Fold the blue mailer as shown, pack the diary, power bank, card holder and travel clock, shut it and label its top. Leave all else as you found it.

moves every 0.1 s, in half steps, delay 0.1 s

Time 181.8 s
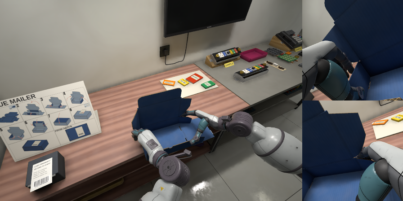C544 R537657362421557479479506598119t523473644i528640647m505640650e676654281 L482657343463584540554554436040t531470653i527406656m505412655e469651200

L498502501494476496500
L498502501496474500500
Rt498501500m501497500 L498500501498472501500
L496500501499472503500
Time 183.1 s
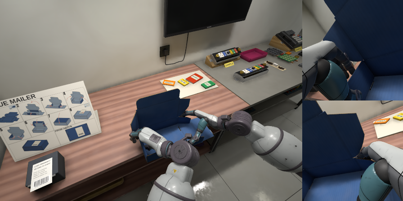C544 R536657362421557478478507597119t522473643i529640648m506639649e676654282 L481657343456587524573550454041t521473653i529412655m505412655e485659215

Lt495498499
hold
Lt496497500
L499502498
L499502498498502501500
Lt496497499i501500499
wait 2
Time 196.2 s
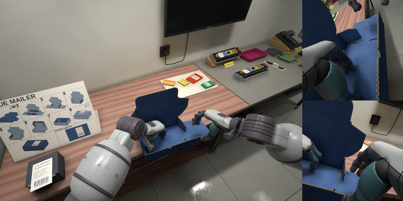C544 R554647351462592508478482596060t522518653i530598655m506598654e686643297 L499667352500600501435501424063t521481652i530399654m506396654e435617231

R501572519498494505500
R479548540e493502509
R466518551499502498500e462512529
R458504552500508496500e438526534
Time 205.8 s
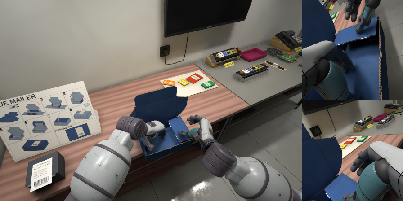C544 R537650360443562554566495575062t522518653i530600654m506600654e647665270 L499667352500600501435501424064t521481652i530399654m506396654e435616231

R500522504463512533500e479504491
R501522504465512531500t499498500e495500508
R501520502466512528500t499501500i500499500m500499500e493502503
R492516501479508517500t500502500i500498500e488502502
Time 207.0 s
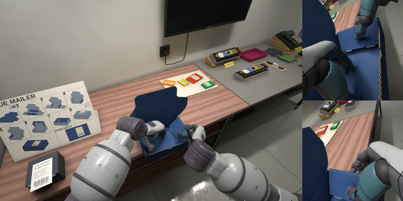C544 R534659360455564562588518545026t520539650i531585653m506587652e632666274 L499667352500600501435501424064t521481652i530399654m506396654e435616231

Rt503495502m500500501
Rt502494502i499501501m500501501
Rt500495502m500499501
R494510507499500498500t499496501
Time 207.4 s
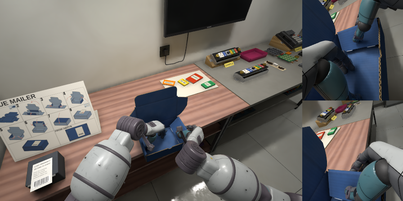C544 R534660360462565566591512541030t523536652i530586654m506588654e626666275 L499667352500600501435501424064t521481652i530399654m506396654e435617231

R492510507502502493500t499500500m500499500
R492510507505504485500t499502499m500501499
R493512509507506480500t499501499
R495514510507506480500t500499500i501501500m500502500
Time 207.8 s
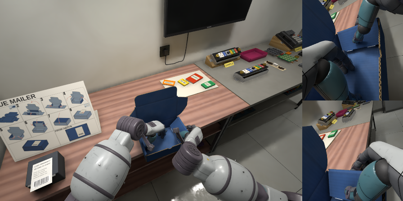C544 R533661361469566569592503538029t523538651i529586654m506588653e624666277 L499667352500600501435501424064t521481652i530399654m506395654e435617231

R497514510505506479500t500497500m500502500
R500514511503506480500t500494501i500503500m500504500e486494520
R500514511501504487500t499488502i500505500m500505500
R499512509t498484503m500504501
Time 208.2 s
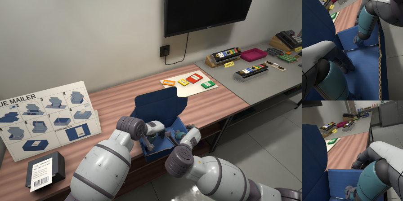C544 R534662362480566572593490535035t524535651i530589654m506591653e622665280 L499667352500600501435501424064t521481652i530399654m506396654e435616231

Rt497483503i500504501
Rt497485502
Rt497489500i500502500
R498506505499500498500t498499500i500497500m500498500
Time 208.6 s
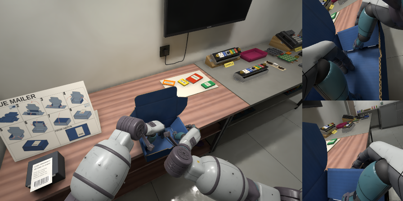C544 R534663362481567572593490535054t522519654i530593655m506594654e621665280 L499667352500600501435501424064t521481652i530399654m506396654e435616231

R498508505500500496500t499503500i500494500m500495500
R497510508502500493500t499502500i500495500
R497512510503500492500t499501500i500494500m500495500
R497514510503500492500i500494500m500495500
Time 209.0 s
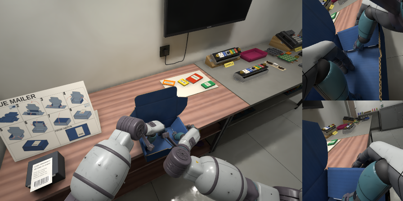C544 R534664363483566573593487534048t521520653i530588655m506589654e621665280 L499667352500600501435501424064t521481652i530399654m506396654e435616231

R497514510501500491500m500495500
R497512510502500493500t500499500i500494500m500495500
Ri500494500m500495500
Ri500494500m500495500
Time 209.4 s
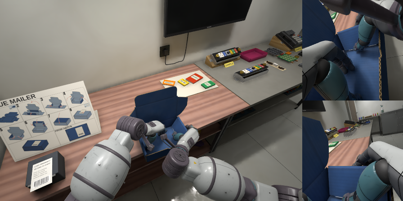C544 R534665364486566574592482534041t522520653i530580655m506583654e621664281 L499667352500600501435501424064t521481652i530399654m506396654e435616231

R500504506498500505500i500494500m500495500
R502502506494500513500i500499500m500495500
R504502505493500515500m500495500
R505500507493502515500m500495500e506502493
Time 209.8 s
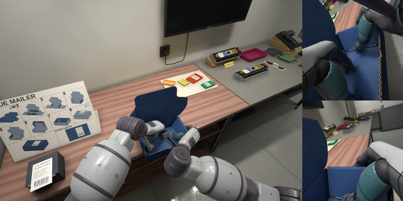C544 R534665364481567572593488535038t521519653i530577655m506577654e622665280 L499667352500600501435501424064t521481652i530399654m506396654e435616231

R503500507495502515500m500495500
R503500507494500513500m500495500
R501500504497500508500t501507500i500498500m500500499
Rt502522498i500489497m500497498
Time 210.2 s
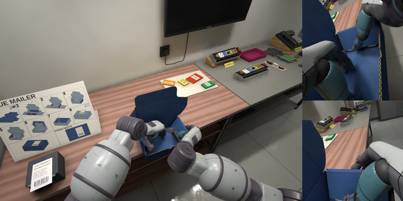C544 R535665364475567570594499535039t520516653i530578655m506573655e623665278 L499667352500600501435501424064t521481652i530399654m506396654e435616231

Rt504535493i499481493m501493496
Rt505540490i499478491m501488495
Rt504528491m501488494
Rt504528491i500478491m500485494
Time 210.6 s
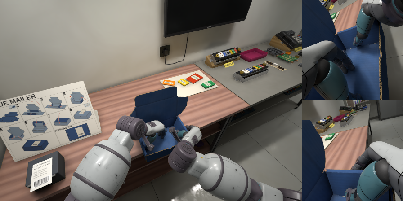C544 R535665365475567570594500534018t520533652i529571653m506571653e623665278 L499667352500600501435501424064t521482652i530399654m506396654e435616231

R498500501t504527492i500478491
Ri500478492m501486495
Rt504522493i499479492m501486495
hold
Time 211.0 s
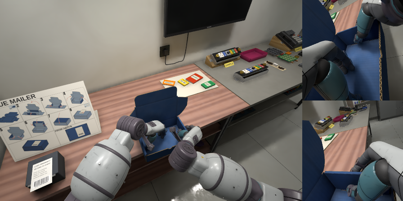C544 R536665365475567570594499534004t521541650i531565653m506566653e623665278 L499667352500600501435501424064t521482652i530399654m506396654e435616231

R491498499499498503500
R489496498497498508500t502523492m502488494 L498536494
R490496497496498512500 L498538494
R490494497496498517500t503526490i493485492m502491495
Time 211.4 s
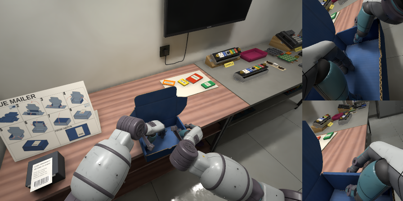C544 R537665365473567569594503533003t522540651i536562653m506564653e624665277 L499667352500600501435501424064t521482652i529400654m506396654e435616231

R490492495494498517500 L498540494
R490490495494498517500e503502490
R490490497496498517500
R490492497497498514500
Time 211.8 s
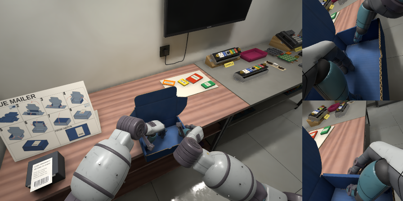C544 R536665365465567566593517533004t520541651i533564653m507567654e625666274 L499667352500600501435501424064t521483652i530400654m506396654e435616231

R488492496499498509500
hold
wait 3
R489494498502498499500t504522492i496485493m500488495 L497516493t500507501
R489496500504496494500t503515495i496489495m500490496 L498490494500500500500t500512502i500489501m500493501
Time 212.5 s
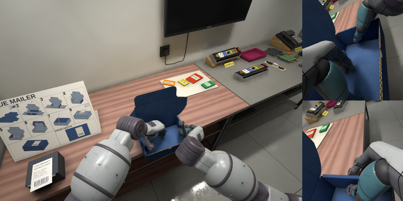C544 R536665365463566565593519533004t520541651i533564653m507568654e625666274 L499667352500600501435501424064t521483652i530400654m506396654e435616231

R492500501505496492500t503510497i497493497m499493497 L504464500509506496500t500515502i501484501m500485501e488486492
R498504501503498492500t503507498i499496498m499495498 L511442507521514492500t500518500i501484500m500482500
R503504501502500495500t503506499i500497499m500497499 L517442511531520486500t500514499i500488500m500486500
Rt503504499i500498500m500498500 L520452514536524482500i500492500
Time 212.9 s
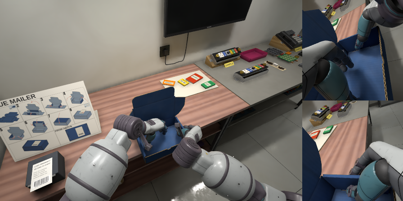C544 R535665366466567566593512535005t520538652i530563653m506565654e624666276 L500658353505599511430511429101t521503654i530382655m506380655e433614227

Rt502503499i500499500m500499500 L518458514538524481500i500496500
Rt502507499i500496500m500495500 L520462520536524482500
Rt501507499 L542484533522526491500
Rt501504500i500498500m500497500 L564506544507524502500
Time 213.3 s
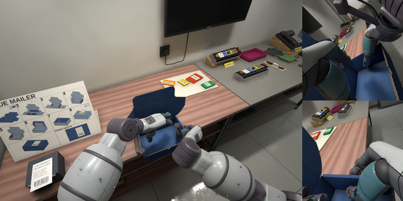C544 R535665366467567567593512535006t520537652i530563654m506565655e624666276 L505649358520592534422536449112t521508653i530376655m506376655e435618226

Ri500498499 L557524536500518504500
Rt501506499m500498499 L529530519499510503500
Rt501509498i500497499m500496499 L508528503
L499520498
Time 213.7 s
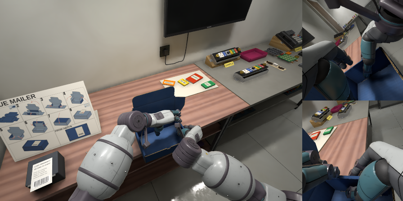C544 R535665366466567567593512535006t520536653i530562654m505564655e624666276 L515654364522592532415534459112t521508653i530376655m506376655e440621235

Rt500507499i499497500 L500512500
Rt500507499
hold
R500504500t500508498i500497499
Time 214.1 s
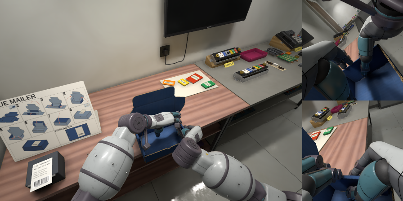C544 R535665366467567567593512535006t519536653i529561654m505563655e624666276 L515656364522592532416535459112t521508653i530375655m506376655e441622235

hold
L499502498i500501500
L497498499
L495498498
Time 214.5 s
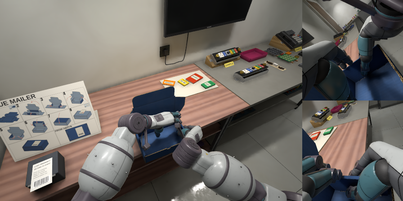C544 R535665366466566567593512535006t519536653i530561654m505563655e625666276 L515656364523592532416535459112t521508653i530375654m506376655e441622235

L493500498
hold
hold
hold
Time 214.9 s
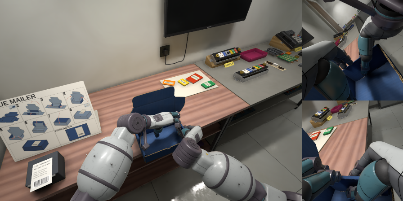C544 R535665366466566567593512535006t519536653i530561654m505563655e625666276 L514655363522592532416534459112t521508653i530376654m506376655e440622234

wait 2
L502500499
L506498498
L506498498
hold
L500500500
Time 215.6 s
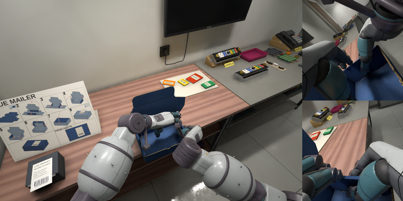C544 R535665366466566567593512535006t519536653i530561654m505563655e625666276 L515655363522592532416534459112t521508653i530376654m506376655e440622234

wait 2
L500504500
L498508501
L498514501
L498516501
L500518500
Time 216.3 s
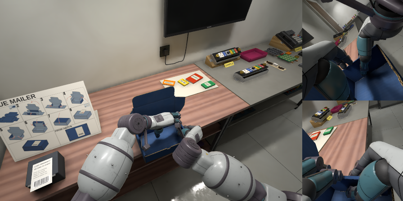C544 R535665366466566567593512535006t519536653i530561654m505563655e625666276 L515656363522592532416535459112t521508653i530375654m506376655e440622234

L500520500
Rm501498499 L498524501m500502500
L498528501498500505500i500505501
L498530501i501506502m500505501
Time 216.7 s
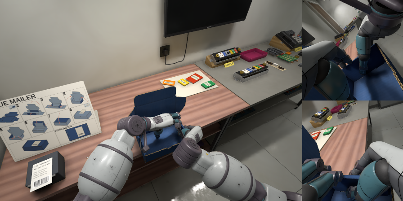C544 R536665366467566567593512535006t519536653i530561654m505563655e625666276 L514657363524591533416537459116t521508653i529372653m506372654e441623233

L500530500i501508503
L500532500i501510503m500508501
L498534501i501512504m501510502
L498534501i501513504m501512502
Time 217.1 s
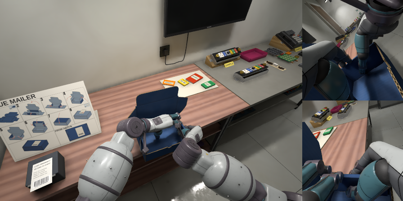C544 R536665366467566567593512535006t519537653i530562655m506564655e625666276 L514658363526590535417539460118t521508653i529370653m505369653e442624231

Lt500489502i501508502m501503501
Lt501475503i500515503m501508501
Lt501461503i500523505m501512502
Lt501469501
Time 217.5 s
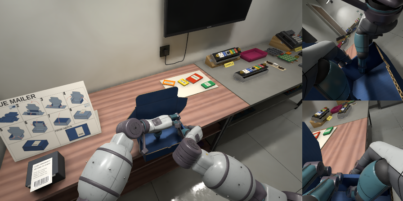C544 R536665366467566567593512535006t519537653i530562655m506564655e625666276 L514659363527590535417540460110t521499655i529370653m505368653e442625231

L501522502t501485500i501521505m501512502
L499510503t500515500i501510503m501506501
L496496501t499537498i502499500m501500501
L494480500t499541495i502494498m500495500
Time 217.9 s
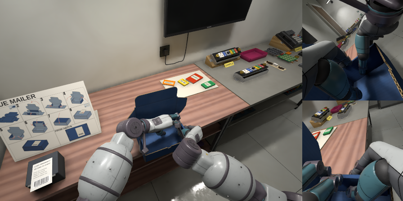C544 R535665366467566567593512535006t519537653i530562655m506564655e625666275 L514658363527590535417540460078t522473656i528376655m506374654e442625231

L489462498t500502497i501521499m500521500
L480448493t500489498i501520499m500522499
L475446479487492505500i500515500
Rt502505499i500499499 L477448462471482507500i500504499
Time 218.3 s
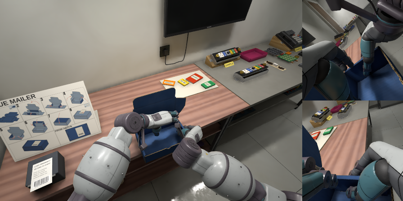C544 R535665366467567567593512535006t518536653i530561654m506563655e625666276 L511651362522592533416535459084t522495654i530391655m506389655e438620232

Rt502506499 L480454458464478507500i500501500m500501500
Rt502507498i500498499 L487466464471482507500
Rt501506499i500498500 L491480478480488503500
Rm500498500 L496490491490494502500
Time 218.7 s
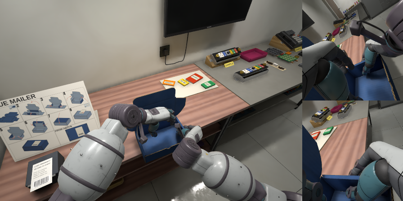C544 R535665366467567567593512535006t519536653i530561654m506563655e625666275 L507641353514598515421520442075t521490653i530395654m506394654e432611232

hold
Rt501507498
Rt501508498
R493502505t502513496i499496498m500497498 L493502503
R481502512t502517495i499494497m500496498 L478502509498498501500
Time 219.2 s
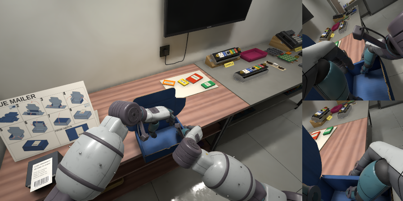C544 R535665366467567567593512535006t519536653i530561654m506563656e624666276 L506640352513599511423517439075t521490653i530395654m506394654e431609232

R467502521500498500500 L462502512495494504500
R459502526501496497500e468492527 L449502517494492507500
R454504530501496497500t503514497e465490531 L443504519494490507500
R452504531e461490528 L441504520494490507500
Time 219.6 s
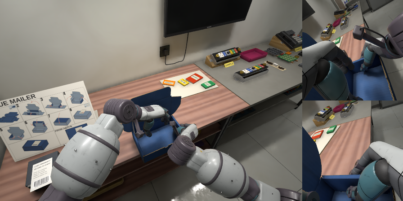C544 R529665369466567566593511536005t518538652i529561654m505564656e619665279 L499640354510599509424514436075t521490653i530395654m506394654e430607233

R452504531501496497500 L441502518494490507500
R450504532 L441502518494490507500e490478508
R450506532501496497500 L441504520494490507500
R450506532t502515496 L442502522495492508500
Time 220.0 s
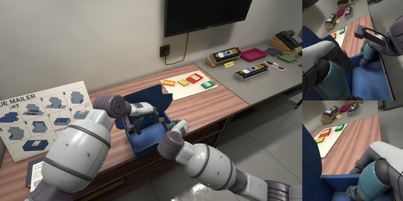C544 R519665376466567566592508538005t518538653i529562654m505564656e611662285 L486641358506600505429507430075t521490653i530395654m506394654e428604234

R458506529500498500500t502513497 L451504517495492508500
R466506524500498500500e474488521 L461502515496494506500
R478506515 L476502509497496503500
R490506508t502514496 L489502504
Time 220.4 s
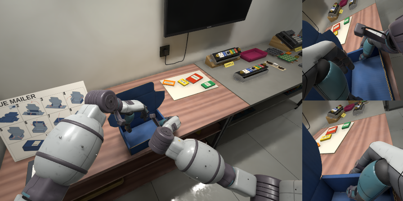C544 R510665382466567566591507540005t518538653i529562654m505564656e602659290 L475641361500600501433501426075t521490653i530395654m506394654e427601237

hold
hold
hold
B503498500
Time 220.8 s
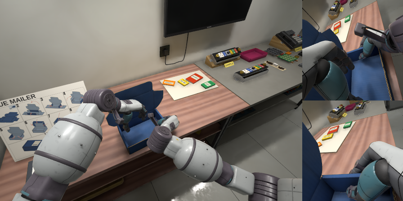C544 R509665382466567566591507540005t518538653i529562654m505564656e602659290 L474641361500600500434500425075t521490653i530395654m506394654e427601237

B511492499
R501506504500500500500 B522484499
B532476499
B539471498
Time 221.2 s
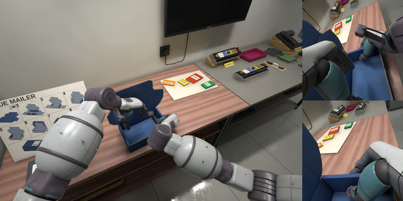C544 R510665386466567566591507540005t518538653i529562654m505564656e603659295 L475640366500600501433501425075t521490653i530395654m506394654e428601242

B541470498
R501506504 B538472498
B532477499
Rt501513496 B522484499
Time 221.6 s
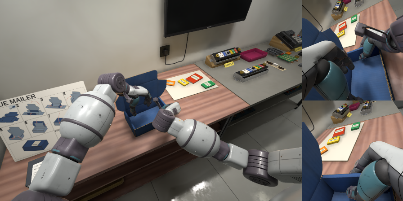C544 R516665411466567566591507540005t518538653i529562654m505564655e609659319 L481641391500600500433500426075t521490653i530395654m506394654e434601268

B510492499
hold
hold
hold
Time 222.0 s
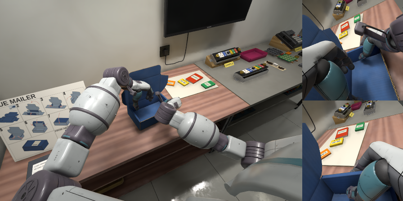C544 R518665416466567566591508540005t519537652i529561654m505564656e610659323 L483641396500600500433500426075t521490653i530395654m506394654e435601272

Rt502515497i500494498
hold
Rt502513497m500494498
hold
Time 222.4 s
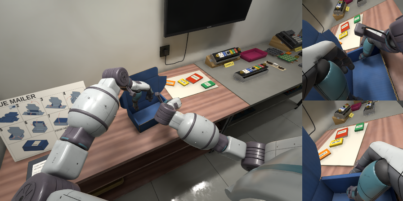C544 R518665416466567566591507540005t518538653i530561654m505564656e610659323 L482641395500600500433500426075t521490653i530395654m506394654e434601271

hold
hold
R501502502
hold
hold
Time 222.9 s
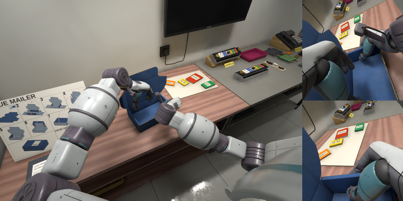C544 R518665416466567566591507540005t518537653i530561654m505564656e610659323 L482641395500600500433500426075t521490653i530395654m506394654e434601271

R500502500
R500500500
Rt502515496i500495498
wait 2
Rt502512497i500496498m501495497 L507524497500488500500
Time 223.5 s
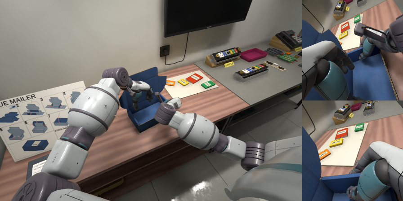C544 R517665416466567566592507540005t517537653i530561654m505564656e610659323 L482641396500600500433500426075t521490653i530395654m506394654e434601271

Rt501504499i500498499m500498499 L515552494500478500500
Rt500499500i499500500m500501500 L514580492500480500500
Ri500501500 L509590496500486500500
Rt500499500i500501500m500501500 L506582498500492500500
